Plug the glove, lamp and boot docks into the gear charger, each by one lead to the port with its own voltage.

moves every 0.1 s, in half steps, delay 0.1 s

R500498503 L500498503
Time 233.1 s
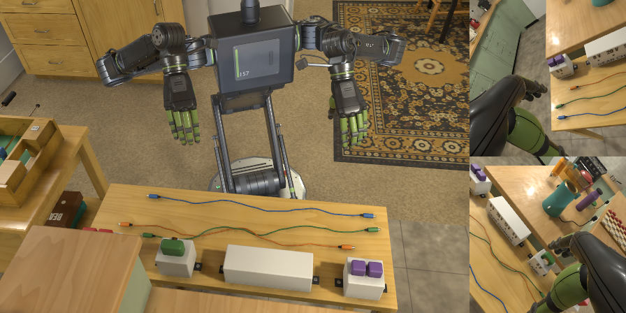C546 R458672451500600499521499402096t515488623i521606624m504606625r487607622l472604602e397666507 L553688458500600500479500598096t515512623i521394624m504394625r487393622l472396602e601673529

Rm500498500
Ri498500500m500481499r500489501l500498501
Ri496500500m500456485r500458494l502476507
Ri495500500m502444462r502436467l506446496
Rm502457456r503448447l507438468
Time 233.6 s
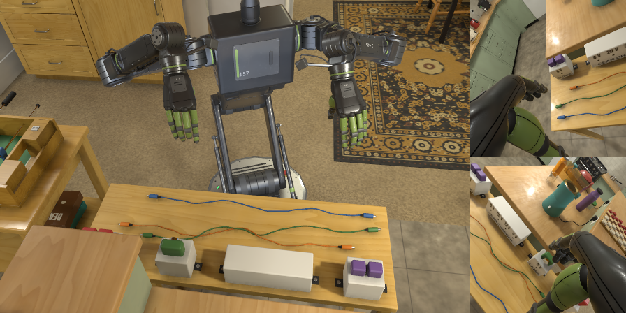C546 R458672451500600499521499402087t515488623i518605624m504574618r487579621l473591608e397666507 L553688458500600500479500598096t515512623i521394624m504394625r487393622l472396602e600673529

Ri498500500m502481467r502476454l504461454
Rr501496475l502487462
Rm500499493r500500493l500501484
Rm500500496l501500495
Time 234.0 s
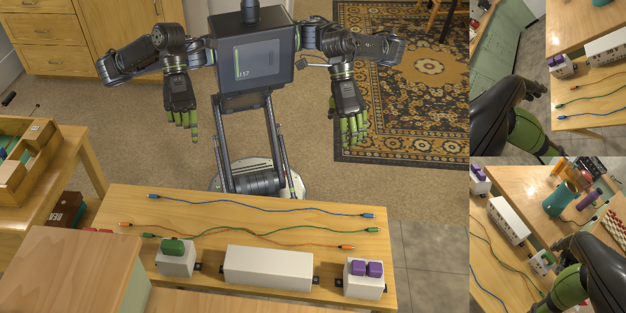C546 R458672451500600499521499402072t515488623i516605624m506544578r490540569l478539563e397666507 L553688458500600500479500598096t515512623i521394624m504394625r487393622l472396602e600673529

Rr500500498 Lm500502500
Rl500500498 Li498500500m500519499r500511501l500502501
Rl500500499 Li496500500m500544485r500542494l502524507
Rl500500499 Li495500500m501556462r502564467l506554496
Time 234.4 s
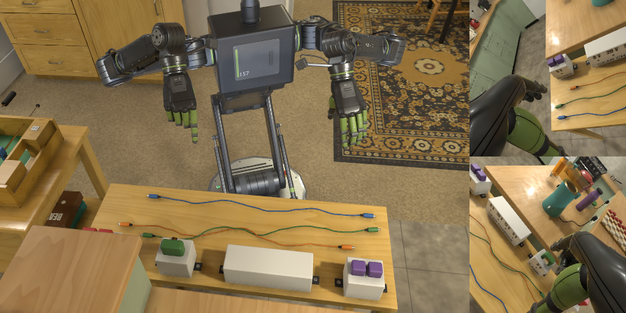C546 R458672451500600499521499402072t515488623i516605624m506544575r490540566l479539560e397666507 L553688458500600500479500598096t515512623i520394624m504405625r488399622l472397603e600673529

Lm502543456r503553448l507562468
Li498500500m502519467r502525453l504539454
Lm501504486r501504475l502513465
Lm501501494l501500485
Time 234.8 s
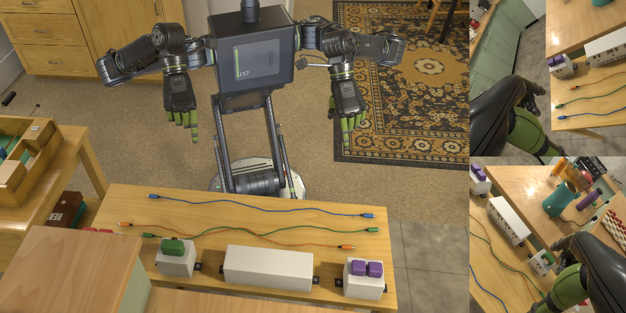C546 R458672451500600499521499402072t515488623i516605624m506544575r490540566l478539560e397666507 L553688458500600500479500598071t515512623i516396624m506456580r490460571l478462570e600673529

Lm500500496r500499497l501500497
Lr500500498l501500498 B503501495
Ll500500498 B510504483
R503498500 B519508466
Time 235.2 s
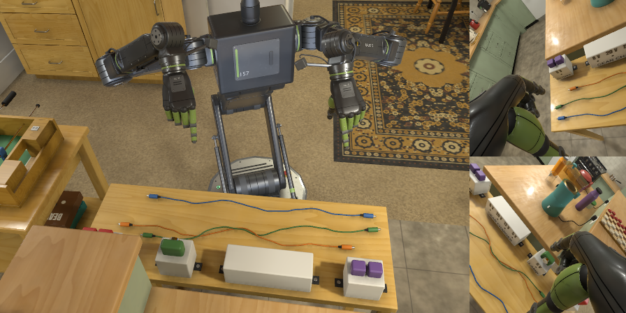C546 R457672451500600499520499402072t515488623i516605624m506544575r490540566l478539560e397666507 L552688457500600500480500598072t515512623i516395624m506456575r490460566l479461563e600673528

Ll500500498 B527512451
B533514440
B537515433
Ll500500499 B539515432
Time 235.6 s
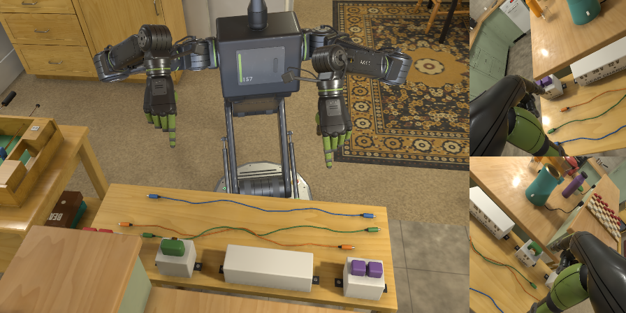C546 R445672447500600499505499400072t515488623i516605624m506544575r490540566l478539560e394666512 L539688438500600500495500600072t515512623i516395624m506456575r490460566l479461561e598673505

B537514436
B532512444
B524510455
L500494508 B515507471
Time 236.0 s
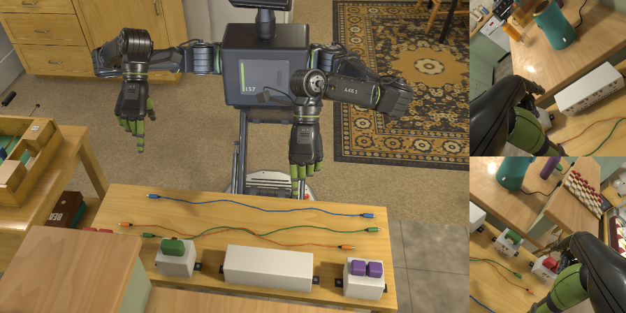C546 R428672445500600500487500401072t515488623i516605624m506544575r490540566l478539560e390666519 L520689419500600500513500599072t515512623i516395624m506456575r490460566l478461560e589673473

B506503487
hold
hold
hold
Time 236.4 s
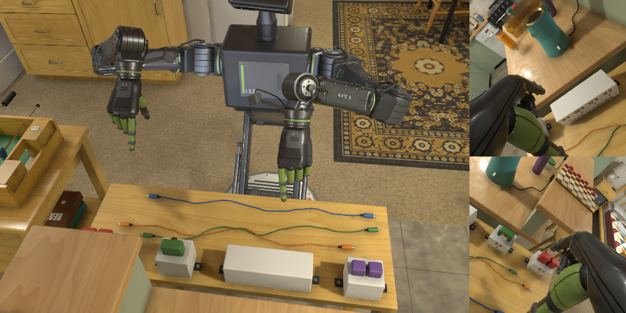C546 R425671447500600499483499401072t515488623i516605624m506544575r490540566l478539560e389666521 L515688417500600500517500599072t515512623i516395624m506456575r490460566l478461560e586673464

hold
hold
hold
hold
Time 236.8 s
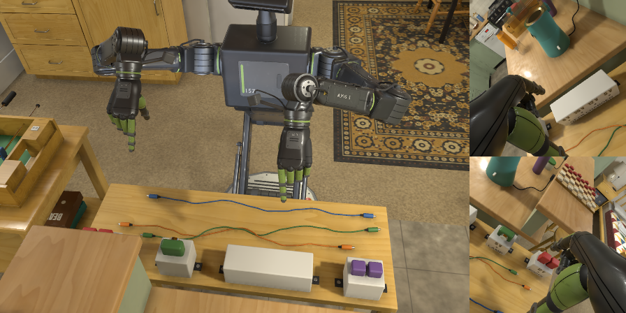C546 R425672446500600499483499401072t515488623i516605624m506544575r490540566l478539560e389666521 L515689416500600500517500599072t515512623i516395624m506456575r490460566l478461560e586673464

hold
hold
hold
R504500498
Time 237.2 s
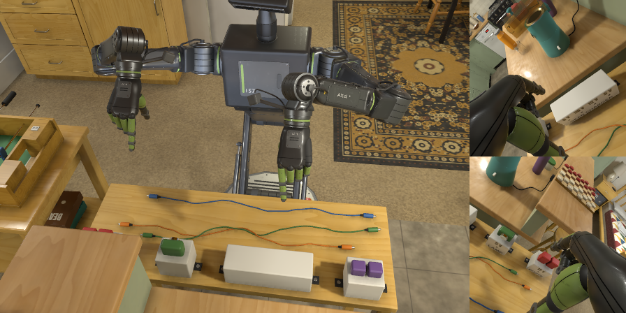C546 R425672446500600499483499401072t515488623i516605624m506544575r490540566l478539560e389666521 L515688417500600500517500599072t515512623i516395624m506456575r490460566l478461560e586673464

R510502498498500496500
R517504496498500490500
R524504494498500485500e500500500
R533506490497500479500e500502500
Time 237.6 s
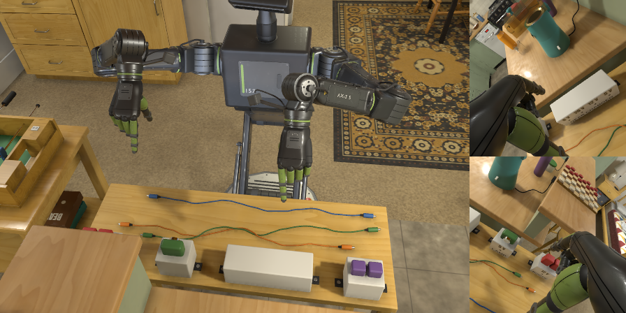C546 R427673445505600498483499401072t515488623i516605624m506544575r490540566l478539560e389667521 L515688416500600500517500599072t515512623i516395624m506456575r490460566l478461560e586673464

R542508489497502473500e499506499
R550510486498502466500e498510496
R556506486496502459500e497506500
R562504485499504453500e496510502
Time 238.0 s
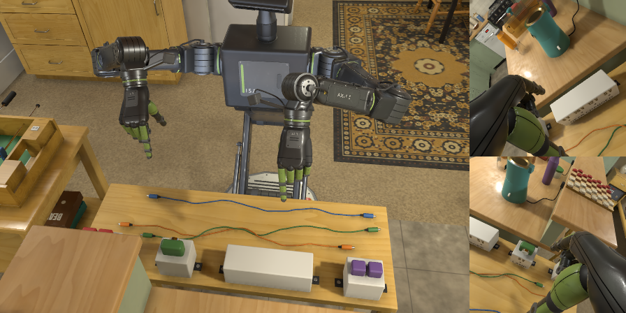C546 R437675441527596496482501402072t515488623i516605624m506544575r490540566l478539560e389668521 L515688416500600500517500599072t515512623i516395624m506456575r490460566l478461560e586673464

R567500488501508448500e496514499
R572496489504510442500e496514499
R572490489508510434500e496512502
R569484489513512428500e496512502
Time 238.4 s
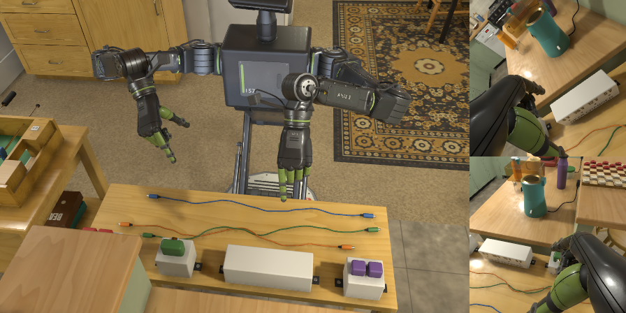C546 R453674438562578495479510403072t515488623i516605624m506544575r490540566l478539560e388670521 L515688416500600500517500599072t515512623i516395624m506456575r490460566l478461560e586673464

R563476487517516424500e494516500
R554468484521518417500e494516500
R543464482526520414500e494520500
R527460479533522409500e495516503
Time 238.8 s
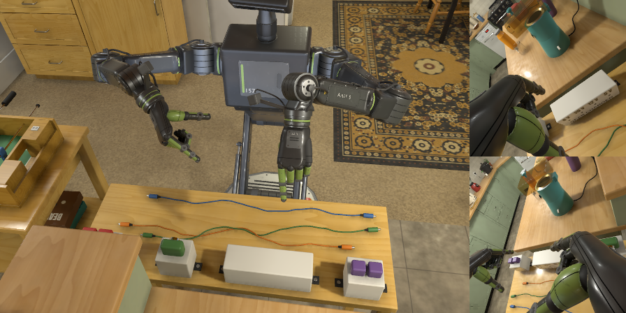C546 R467667434595531492481535408072t515488623i516605624m506544575r490540566l478539560e387672521 L515688416500600500517500599072t515512623i516395624m506456575r490460566l478461560e586673464

R510458471537524404500e495516503
R490460464540528401500e495518503
R472468459543528401500e496522499
R458470457543528401500e497520497
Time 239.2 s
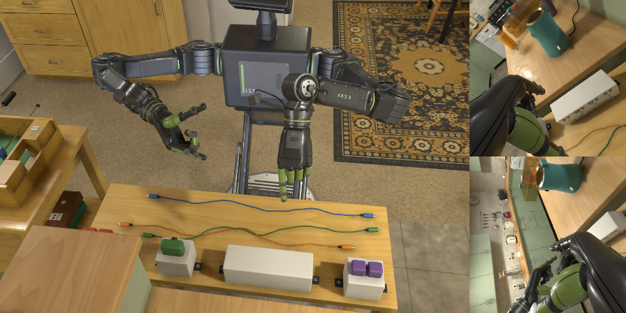C546 R467656426590465474503565424072t515488623i516605624m506544575r490540566l478539560e386676522 L515688416500600500517500599072t515512623i516395624m506456575r490460566l478461560e586673464

R452470460540526401500e499510499
R449472467536524400500
R442480472531524402500
R435496474531524402500e501506496
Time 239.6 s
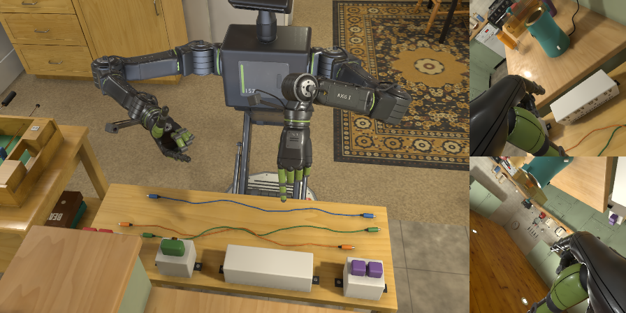C546 R454649417539426446542567439072t515488623i516605624m506544575r490540566l478539560e385678522 L515688416500600500517500599072t515512623i516395624m506456575r490460566l478461560e586673464

R428512478530526406500e503504494
R423528484529526408500e503506494
R422544492525528409500e501506496
R423558499522530412500e503506494
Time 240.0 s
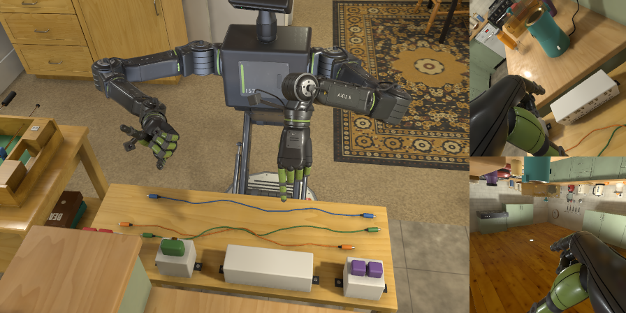C546 R435654412475434429570538440072t515488623i516605624m506544575r490540566l478539560e385680521 L515688416500600500517500599072t515512623i516395624m506456575r490460566l478461560e586673464

R431568508521532417500e504504493
R434574516518534423500e503504494
R442576526516536428500e503504494
R447580533513538434500e501508493
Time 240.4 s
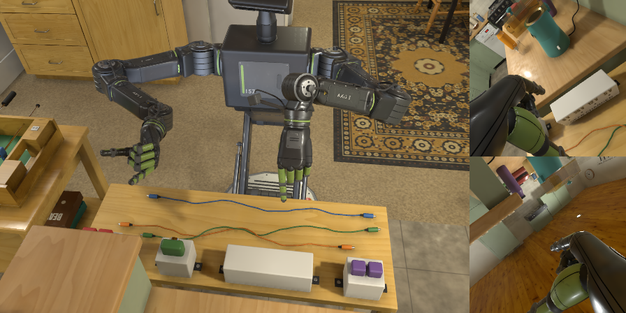C546 R417671414429474434567504426072t515488623i516605624m506544575r490540566l478539560e386681521 L515688416500600500517500599072t515512623i516395624m506456575r490460566l478461560e586673464

R450586541514540437500e503504494
R453598546516540437500e501502499
R460606550518540438500e500506500
R469604553518538441500e499506501
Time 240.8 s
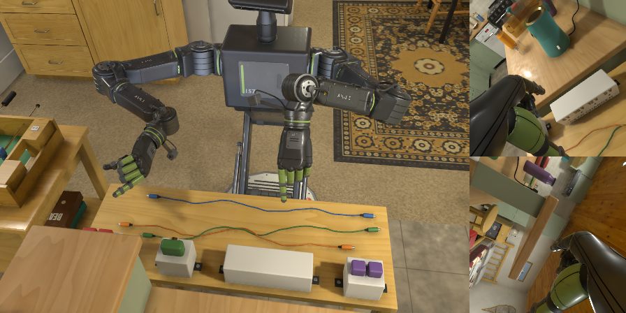C546 R406694423412520457541485410072t515488623i516605624m506544575r490540566l478539560e385682521 L515689416500600500517500599072t515512623i516395624m506456575r490460566l478461560e586673464

R477598552517536448500e497506503
R480584552515536457500e499506501
R486570549514532464500e499506501
R491558546513528471500e499504501
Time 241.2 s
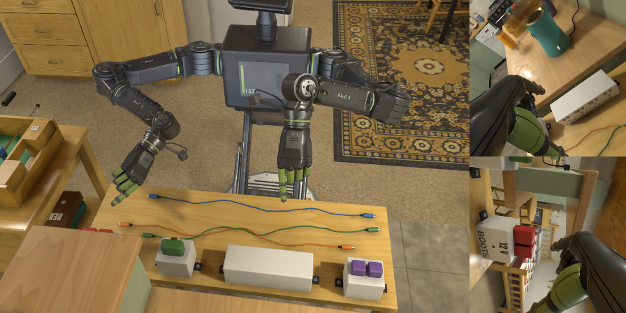C546 R401716435418555484510486401072t515488623i516605624m506544575r490540566l478539560e385684522 L515688416500600500517500599072t515512623i516395624m506456575r490460566l478461560e586673464

R495546541510526477500e500502500
R498536536508522483500
R499524526506516487500
R501512517504510493500
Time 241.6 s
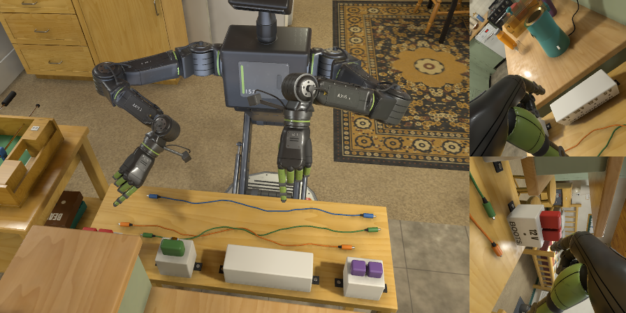C546 R400726444427569502491492401072t515488623i516605624m506544575r490540566l478539560e384685523 L515688416500600500517500599072t515512623i516395624m506456575r490460566l478461560e586674464

R500506508503504497500
R502500504
hold
hold
hold
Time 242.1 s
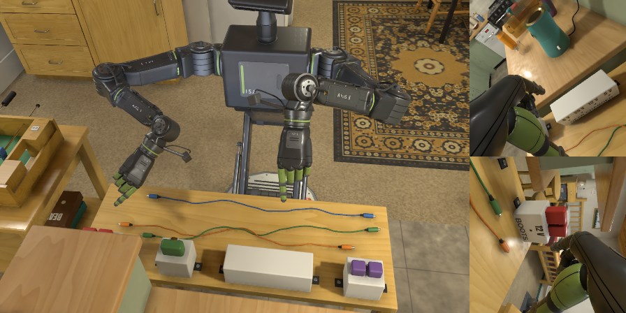C546 R400728446429570505488494401072t515488623i516605624m506544575r490540566l478539560e384685523 L515688416500600500517500599072t515512623i516395624m506456575r490460566l478461560e586673464

hold
R501496501
R503494503
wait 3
R503500500t500510501i499490501 L510510501498500496500t500490501i500510501
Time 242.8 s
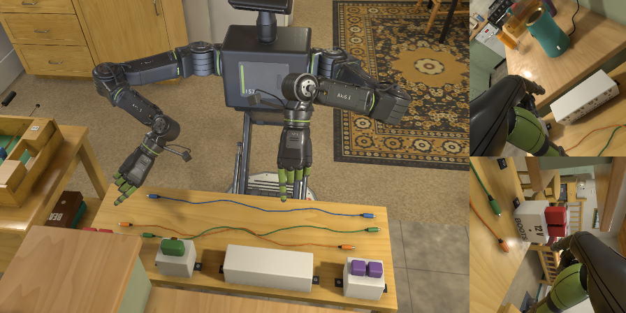C546 R400727446429570505488494401072t515488623i516605624m506544575r490540566l478539560e384685523 L515688416500600500517500599072t515512623i516395624m506456575r490460566l478461560e586673464

R501504499t500512501i499489501 L521522500498500490500t500488501i500511501
R501510493t500513501i500487501 L538542496498498482500t500487501i500513501
R501514490t500512500i500487500 L551560494496496475500t500488500i500513500
R499516489t500513500i500487500 L558570493494496471500t500487500i500514500
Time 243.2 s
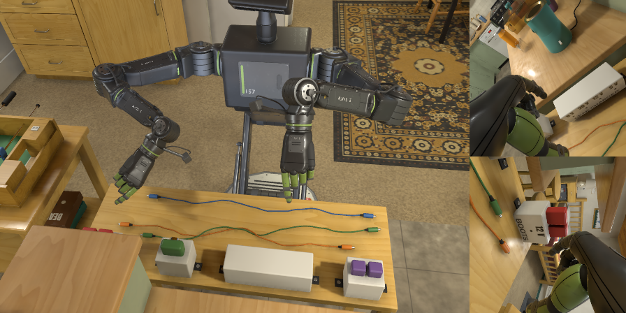C546 R400729445429570505488494401055t515499624i515594625m506544575r490540566l478539560e384686522 L519693416507600498516501599055t515501624i516406625m506456575r490460566l478461560e588675465

R499516489499500499500t500513500i500488500 L560572492494498468500t500487500i500512500e527522506
R499516489t500512500i500488500 L561574495494498468500t500488500i500513500e526516507
R499516489t500511500i500488500 L561574495493496469500t500489500i500512500
R499518489t500509500i500489500 L562576494494496468500t500491500i500511500
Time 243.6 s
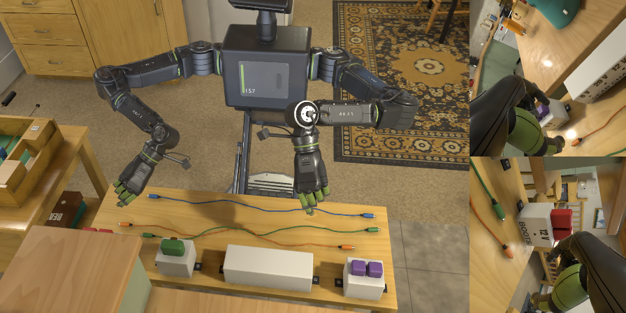C546 R399733442430571505487494401032t515514624i515579625m506544575r490540566l478539560e385687520 L533709413530595494514502599032t515486624i516422625m506456575r490460566l478461560e594680466

R501516487t500509500i500495500 L560574492494498468500t500491500i499504500
R501518487t500498500i500499500 L560574492494498468500t500501500
R499518489t501509498i501488497m500500498r500501499l501500499 L560574492494496468500t501491498i501512497m500500498r500499499l501499499
R499516489t500503500i500497500m500500499r500501500l501500500 L559572494494496471500t500497500i500502500m500500499r500499500l501500500
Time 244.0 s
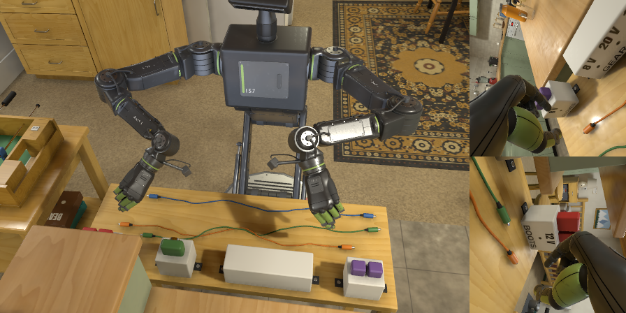C546 R399737439430571505487494401018t515523625i515570625m506544575r490540566l478539560e386689518 L547726411552585490513504599018t515476625i515431625m506456575r490460566l478461560e598686467

R499514489t501511498i501491498m500500499r500500499l500500499 L555568496494498473500t501490498i501509498m500500499r500500499l500500499
R500510492t499499501i499504502m500500501r500500501l500500501 L541550496496498478500t499501501i499495502m500500501r500500501l500500501e503516500
R500504497i499503501 L527532497498498485500
R500500500 L513512501i499495501
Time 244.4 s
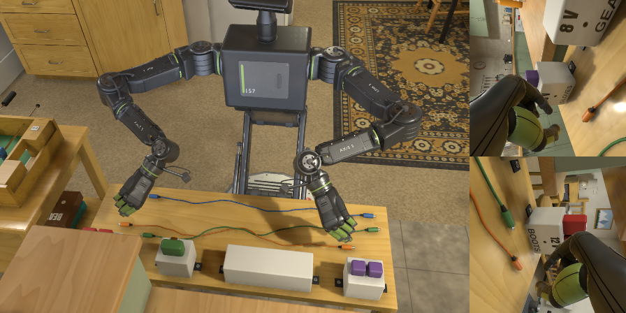C546 R399741436430571505487494401008t516530623i516563624m506544573r490540565l479539559e387690516 L558739409568573488512506599008t516470623i516438624m506456573r490460565l479461559e600692468

hold
Ll500500499
hold
hold
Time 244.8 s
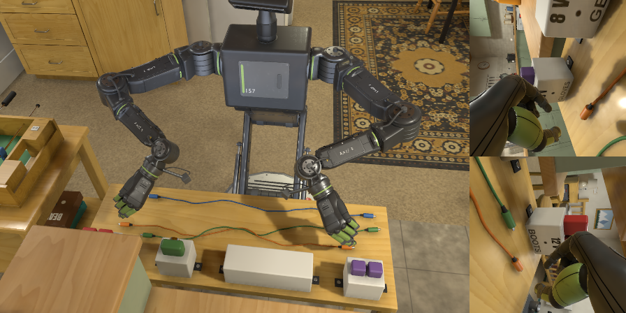C546 R399741436430571504488494401014t515526625i515567626m506544574r490540566l479539560e387690516 L560741409570571488511506599014t515474625i515433625m506456574r490460566l478461559e600692468

hold
hold
R500498503
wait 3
R501506499t500505499i500496499r500500499l500500499 L499506504t500496499i500503499
R501518496t501510498i501491498m500500498r500500498l500500498 L496518504t501488497i501510497m500500498r500500498l501500499
R501534490t501505499i501496499m500499500r500500499l500500499e509508487 L492536506499498499500t500495499i500504499m500501500r500500499l501500500
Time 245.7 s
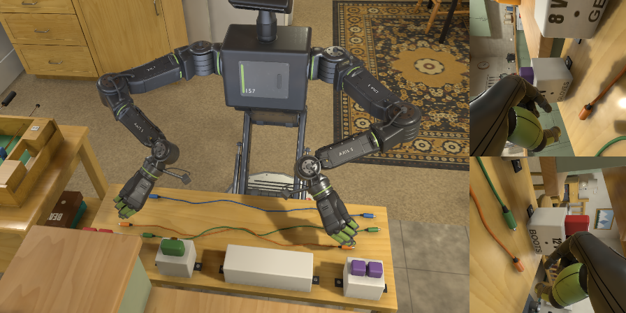C546 R399742436430571504487494401011t515528624i515565625m506544574r490540566l479539560e387691516 L560742409570571488511506599012t515472624i515435625m506456574r490460566l478461559e599692468

R501544487t501508498i501493498m500500498r500500498l500500498 L489548506t501488497i501510498m500500498r500500498l500500498
R501542487500498500500t499496501i499504501m500500501r500500501l500500501 L490550505t502483494i503516494m500500497r500500497l500500497
R501536493 L493542505t500502501i500498501m500500501r500500501l500500501
R501526499m500500502 L496530504499498501500t499511503i498490503m500500502l500500502
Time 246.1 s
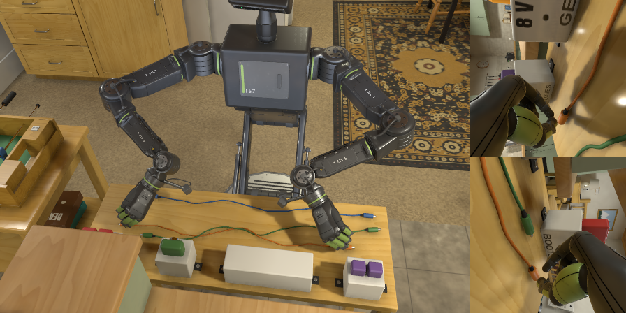C546 R398752433430571504488494401004t515533623i516561624m506543573r490540565l478539559e389694513 L558752410570570488511506599000t516458621i517447622m506456571r490460563l479461557e597698467

R501520501t500498501 L500522503r500500502l500500502
R501512501 L501516501500500500500t501509502r500500501l500500501
R501508501 L501510501t501503501
Lt502503501
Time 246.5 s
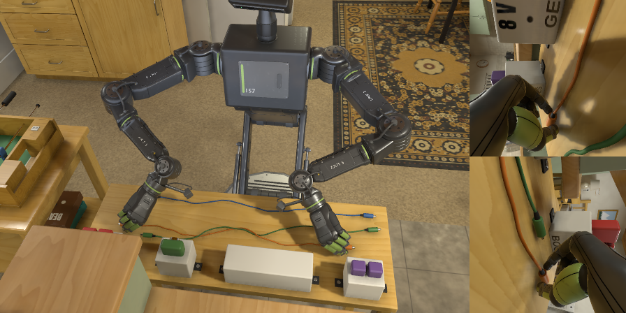C546 R399755432429571504488494401009t513529624i515564625m506543574r490540566l478539560e390696512 L557756410570570488510507599008t513469624i515437625m506456574r490460566l478461559e595701466

R499506501500500500500t504500500 L504506501t504503501
hold
Rt505500500 Lt505503501
Rt504506500i500496500 Lt504497501i500503500
Rt503505500 Lt503497501
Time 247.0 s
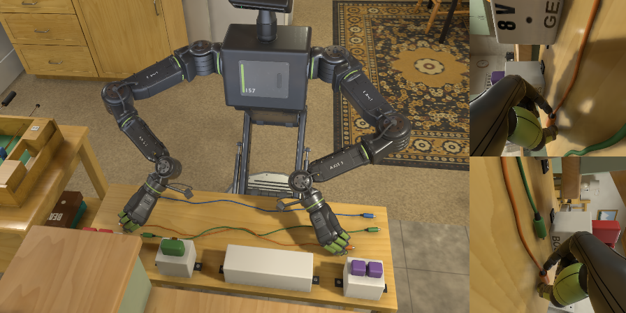C546 R399755432429571504488493401010t512529624i515564625m506543574r490540566l478539560e390696512 L557756410570570488510507599008t512470624i515436625m506456574r490460566l478461560e595701466

Rt503506500 Lt503496500i500504500
Rt503506500i501494500 Lt503494500i500505500
Rt503505500 Lt504493500i501505500
Rt503506500i501494500 Lt503494500i501506500
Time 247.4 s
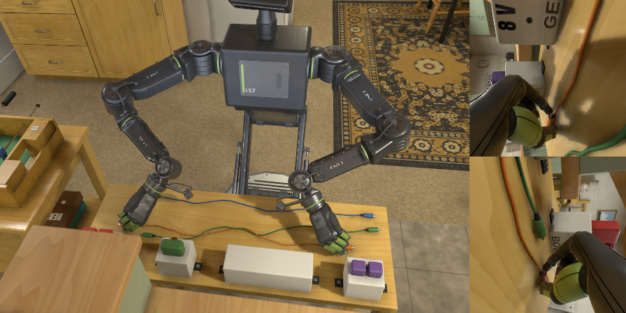C546 R399755432429571503488493401005t512533625i515562626m506543574r490540566l478539560e390696512 L557756410570570488510507599005t512468624i515438626m506456574r490460566l478461560e595701466

Rt503502500i501496499 Lt503498500i501504500
Rt503507498i502491497m500500499r500500499l501500499 Lt503493497i501509497m500500499r500500499l500500499
Rt504513495i503485494m500500497r500500497l501500497 Lt504487496i503514495m500500497r500500497l501500497
Rt504517494i503481493 Lt504483494i503518493
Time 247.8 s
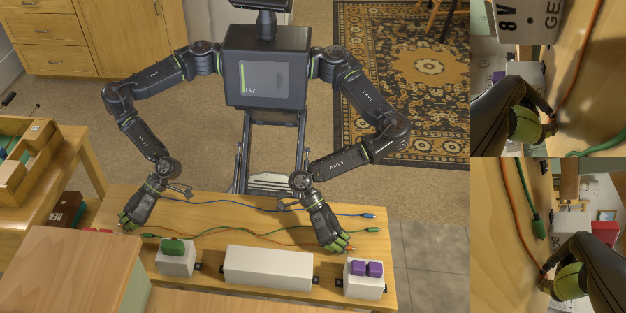C546 R399755432429571503489493401002t513535625i515561626m506543574r490540566l478539560e390696512 L557756409570570487510508599002t512465625i515440627m506456574r490460566l478461559e595701466

R499504507m500500497r500500497 Lm500500497r500500497
R499498507503496500500t503515495m500500497r500500497l501501497 L505500507503504500500m500500497r500500497l501500498
R500490506503492500500m500500497 L503490508503508500500m500500497l501500498e514484505
R505476507500486500500m500500497r500500497 L498474509501516501500m500500497r500500497l500500498
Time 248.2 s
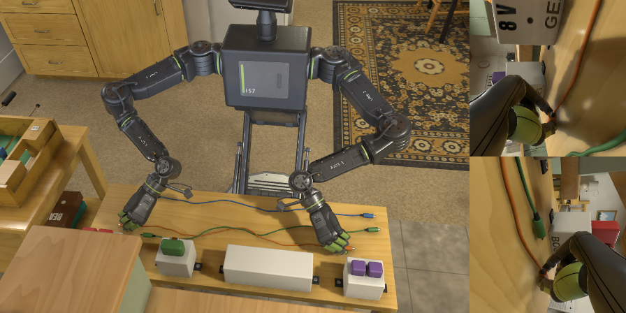C546 R399755432429571503490493401000t513537624i516560626m506544571r490540562l479539556e390696512 L557756409570570487511507599000t513463624i515440626m506456570r490460562l479461556e595701466

R509460505500478500500t502511497i502488496m500500497r500500497l500500498 L488458508500524500500t502487496i502515495m500500497r500500497l500500498
R517454505500472500500t501507498i501492498m500500497l500500498 L472454510500530500500t502492498i502511497m500500497l500500498
R527458503500470500500m500500497r500501498e484478524 L460456512500532500500t501493498i501509497m500500497r500499498l500499498
R534462501500468500500m500500497l500501499e488478519 L451460513501534499500m500500497e500486500
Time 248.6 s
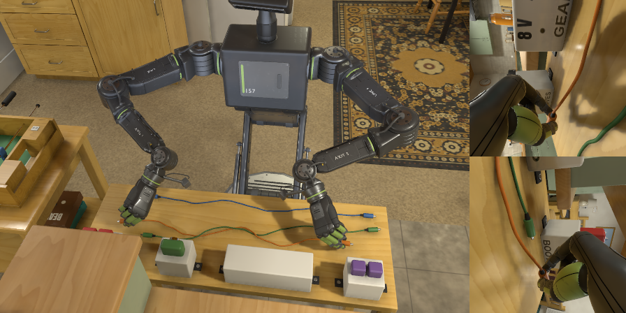C546 R400749432429570492505494400001t513535624i516559626m506544567r490540559l479540553e386693518 L554749411567570476528507596001t513464624i516441626m507456567r490460559l479461554e600696468

R537466501500466500500m500501498 L447464511501536499500l500499499e503480500
R540472501500466500500r499502499 L444474514500536500500r499499499l500499499e500482497
R540478501500466500500 L441480515500536500500e498488496
R540486501500466500500e498494509 L440490513501536501500e494492497
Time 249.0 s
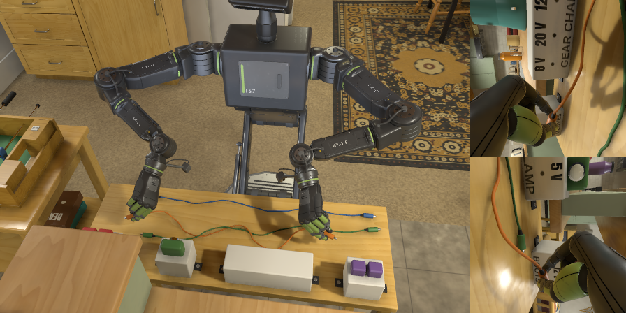C546 R408742432433570475529494405002t513535624i516559626m507545564r490541558l479541552e384689523 L542742413559570460552506585002t513465625i516441626m507456564r490459558l479459552e600691468

R540494501500466500500e499498507 L440496513501536501500e493494496
R543498500501466499500 L438498515500536500500
R543496500501466499500 L438496515500538500500
R541496499500466500500 L438494515500536500500
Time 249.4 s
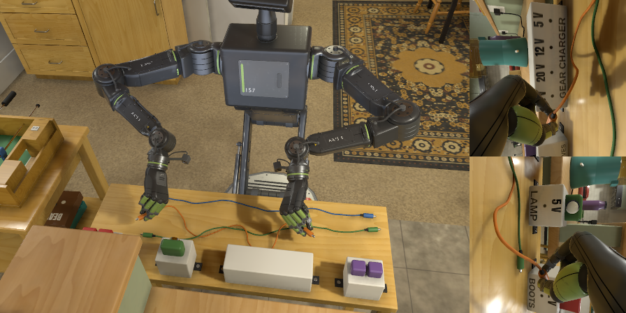C546 R417740430441570460552495415002t513535624i516559626m507545564r490542557l479541552e382688525 L528741416547570446573505569002t513465625i516441626m507456564r490459557l478459552e598690467

R541496499500466500500t502509497i502491497 L440496513500536500500t501490497r500499500
R541496499500466500500t502510497i502489496m500500499 L440498513500536500500t501491498e488492495
R541494499500466500500t501509497i501491497l500501499 L440498513500536500500t501490497
R541496499500466500500 L440496513500536500500t501491498
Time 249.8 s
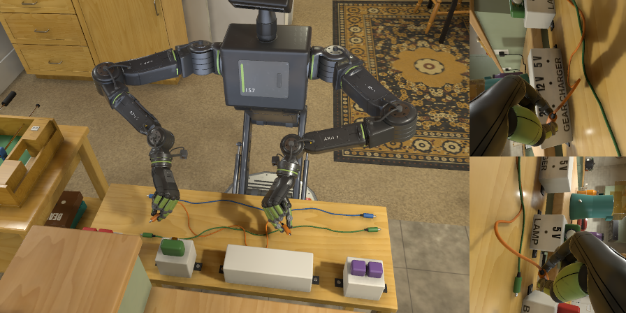C546 R426740429453570446572496431002t513535624i516559626m507545564r490542557l479541552e382688527 L514741418531570435588504546001t513465625i516441626m507456564r490458557l478459552e596690466

R541496499501466499500t501511497i501490497r500501499 L440496513501536501500t501490497
R544496499501466499500t502513496i502489496e507474490 L440496510501538501500t502489497i502510497m500499500r500499499
R542496498500466500500t502514496i502487496m500500499 L442496507500536500500t502487496i502512496m500499499
R541498494500466500500t502512496i502488496r500500499e505482488 L445496504500534500500t502486495i502513495l500499499e477486493
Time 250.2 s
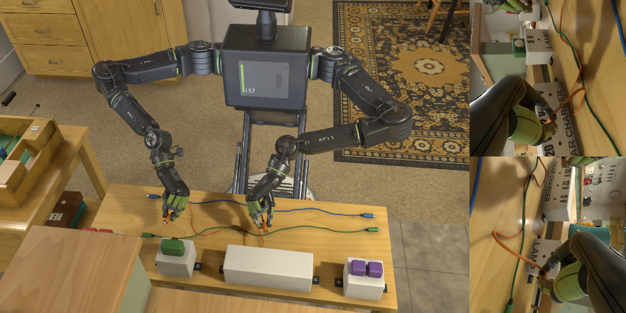C546 R436740428468570437587496451002t513535624i516559626m507545564r490543557l478542551e383684525 L500740421512570430598504521001t513465625i516441626m507456564r490458557l478459552e592689464

R539498489501466499500t502508498i501493498e522454469 L449496497501532501500t502484495i502515495e474482493
R533500484501472499500t502509497i501492497e539426457 L457498491501526501500t503483494i503516494r500500499e477484493
R521492473497480500500t502511497i501490497e554410452 L469498486500520500500
R517496478497484500500t502508498i501492498m500500501e562416451 L477500487500518500500
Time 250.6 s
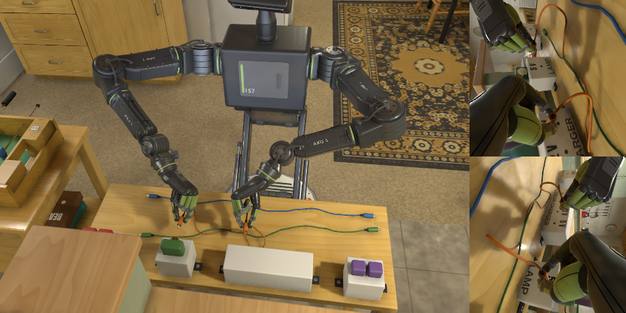C546 R444739425484571431596496474002t513535624i516559626m507545563r490543556l478542551e388674519 L488740420496570429600503498001t512464624i516441626m507455563r490457556l478458551e587685463

R515492484500486500500r500500501e548444465 L480496490499516501500t502488496i501512496
R514500494503486500500l500499501e524484479 L484496494499512501500t502492498i500508498
R505502497503492500500e511500488 Ll500500501
L497498500m500500501r500500501
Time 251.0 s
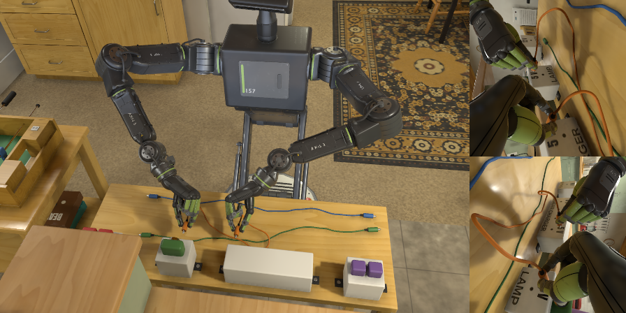C546 R447739421492570429599496485002t513535625i516559626m507545564r490543557l478542551e396663512 L483740418488570430599503487001t512464624i516441626m507455563r490457556l478458551e583683462

Ll501501501
hold
hold
hold
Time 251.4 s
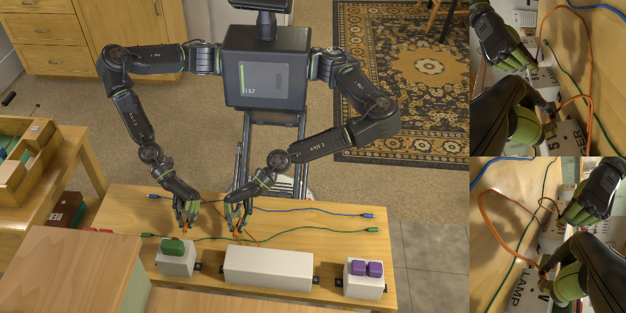C546 R447739421493571430599496486002t513535625i516559626m507545564r490543557l478541552e397663511 L482740417488570430599503486002t512465625i516441626m507455564r490457557l478459552e583682462

L503498503
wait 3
R500502500 L506502500
R497510497 L508510497501498499500
R493520493499502501500 L514520491503496500500
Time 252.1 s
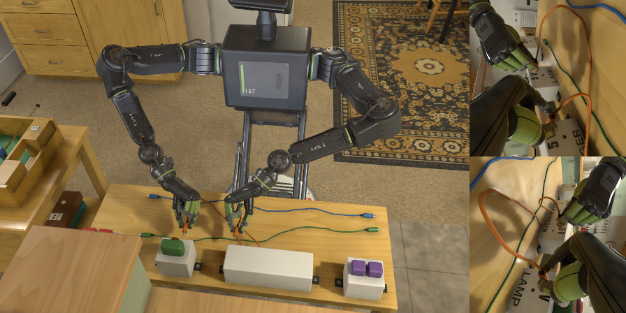C546 R447740420493571430599496486002t513535625i516559626m507545564r490543557l478541552e397663511 L483741417488570430599503486002t512465625i516441626m507455564r490457557l479459552e583683462

R490526491 L515528486
R489524488500502500500 L516528485501498501500
R491518489 L513520485500498500500
R495508490 L509510487500498500500
